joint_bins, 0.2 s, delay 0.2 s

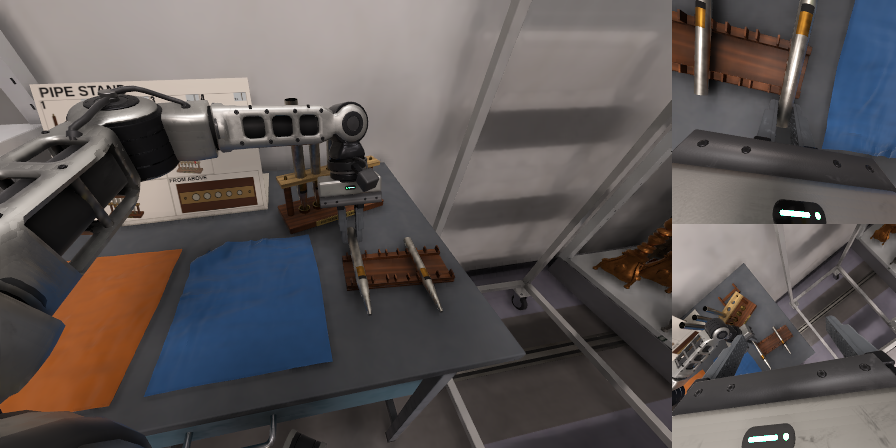R joints 143 25 -86 78 -75 105 -124, 428 -111 1279, 57 0 -82, 0 -100 0, 110. L joints 96 29 -98 82 112 -87 -105, 462 101 871, -23 -16 -96, -40 92 -6, 18. Torso joints 310. Base. Camera 121 26 1193, 73 23 -64, 30 -95 0

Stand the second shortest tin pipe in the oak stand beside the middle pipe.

128 128 128 128 128 128 128 255 149 121 127 133 107 121 148 33 128 128 128 128
